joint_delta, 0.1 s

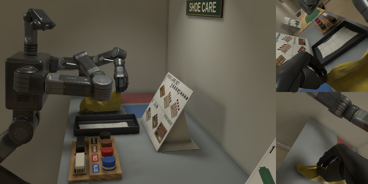R joints 88 7 -73 120 70 -74 32, 277 145 152, 1 3 -100, 17 98 3, 1, tips 15 40 124, 21 55 126, 4 55 125, -13 50 122, -27 52 109. L joints 83 45 -64 97 108 -78 -40, 467 131 145, 0 -2 -100, 0 100 -2, 0, tips 15 -40 125, 21 -56 125, 4 -56 125, -12 -50 122, -27 -52 109. Torso joints 237. Base. Camera 328 -1640 602, 14 96 -25, 99 -14 0

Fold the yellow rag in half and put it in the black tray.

R517522532510551491470499t500501499i500499500r500501500l500500500 L535483494492512491522499t500499500i500501500m500501500r500500500l500500500 T499 B500500500
